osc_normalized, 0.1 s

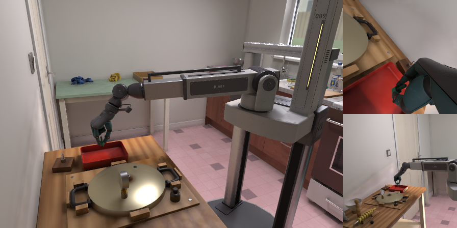R 665 -360 933, 0 0 -100, 100 -2 0, 0, tips 16 37 121, 16 64 122, 7 33 70, -8 29 64, -17 31 56. Base. Camera 1066 520 1413, -63 -69 -35, -75 67 3

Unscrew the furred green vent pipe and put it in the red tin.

[-0.001, -0.001, -0.034, 0.000, 0.000, 0.000, 1.00, 0.001, -0.006, 0.003, -0.002, 0.007, 0.003, 0.000, 0.000, 0.000, 0.000, 0.000, 0.000, 0.000, 0.000, 0.000, 0.000, 0.000, 0.000]
